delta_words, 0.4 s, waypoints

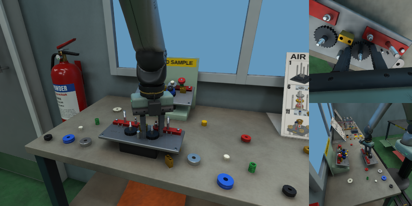R -10 281 436, -1 100 -1, 98 1 20, 39. Base. Camera 345, 0 39 92, 100 1 0

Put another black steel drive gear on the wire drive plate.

R right 0 open 15 B500500500
